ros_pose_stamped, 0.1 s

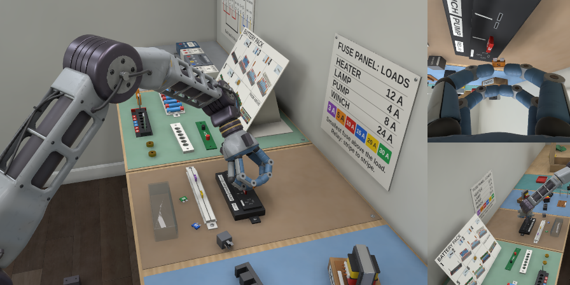R 809 -406 68, -42 -54 -73, 79 -62 1, 13, tips 18 -14 131, 18 15 131, -18 6 130, -18 -6 130. Base. Camera 13 -491 681, 83 21 -52, 24 -97 -1
pose: {position: {x: 0.8089, y: -0.4061, z: 0.0678}, orientation: {x: 0.837, y: 0.405, z: -0.330, w: 0.163}}
gripper: {position: 0.0130}
thumb: {thumb_x: 0.0184, thumb_y: -0.0138, thumb_z: 0.1311}
index: {index_x: 0.0184, index_y: 0.0152, index_z: 0.1311}
middle: {middle_x: -0.0184, middle_y: 0.0061, middle_z: 0.1302}
ring: {ring_x: -0.0184, ring_y: -0.0059, ring_z: 0.1302}
base: {forward: 0.0000, left: 0.0000, turn_left: 0.000}

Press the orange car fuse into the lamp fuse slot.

pose: {position: {x: 0.8447, y: -0.4097, z: 0.0677}, orientation: {x: 0.715, y: 0.589, z: -0.286, w: 0.245}}
gripper: {position: 0.0000}
thumb: {thumb_x: 0.0184, thumb_y: -0.0096, thumb_z: 0.1285}
index: {index_x: 0.0184, index_y: 0.0088, index_z: 0.1280}
middle: {middle_x: -0.0184, middle_y: 0.0020, middle_z: 0.1277}
ring: {ring_x: -0.0184, ring_y: -0.0018, ring_z: 0.1278}
base: {forward: -0.0001, left: -0.0001, turn_left: 0.000}
